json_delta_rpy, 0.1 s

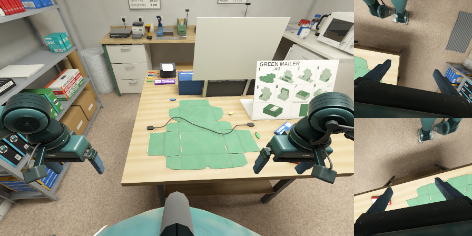R 321 -285 171, 0 0 -100, 1 100 0, 110. L 322 275 169, 0 -1 -100, 0 100 -1, 110. Base. Head 0 43. Camera 112 0 560, 73 0 -68, 0 -100 0

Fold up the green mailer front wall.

{"base": {"forward": -0.6, "left": -15.3, "turn_left": 0.2}}
